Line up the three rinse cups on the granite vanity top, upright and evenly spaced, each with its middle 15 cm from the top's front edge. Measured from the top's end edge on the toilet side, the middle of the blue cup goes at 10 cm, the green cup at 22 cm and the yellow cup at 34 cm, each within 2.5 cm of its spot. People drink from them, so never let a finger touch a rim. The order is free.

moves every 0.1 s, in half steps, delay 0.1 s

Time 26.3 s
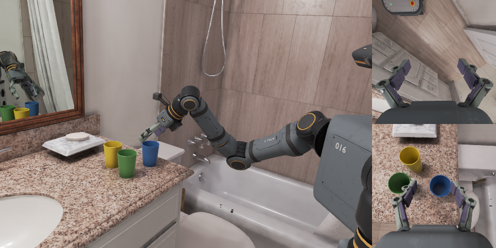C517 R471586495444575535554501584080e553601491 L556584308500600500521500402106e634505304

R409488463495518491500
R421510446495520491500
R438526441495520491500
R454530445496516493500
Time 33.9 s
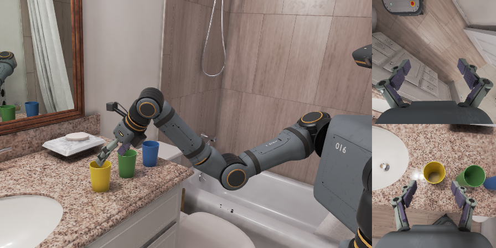C517 R452586445449582527546500589084e543593444 L556584307500600500521500402106e635505304

R504420501
R502450501
hold
hold
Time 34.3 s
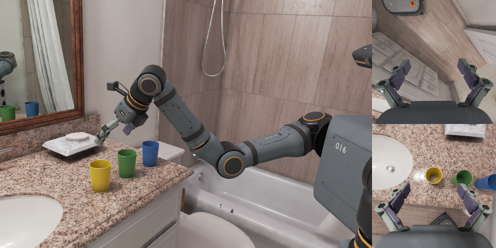C517 R453573445450582527546500589106e539582443 L556584307500600500521500402106e635505304

hold
hold
hold
hold
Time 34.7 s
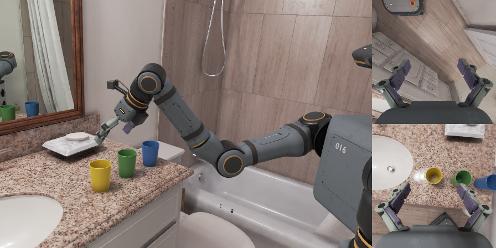C517 R453572445450582527546500589106e539582443 L556584307500600500521500402106e635505304

hold
hold
hold
hold
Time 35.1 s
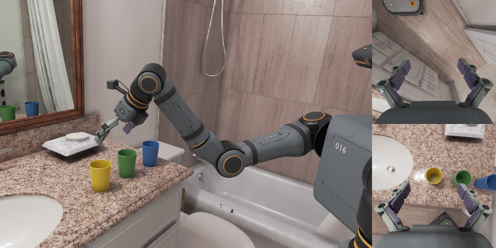C517 R453572445449582527546500589106e539582443 L556584307500600500521500402106e635505304

done
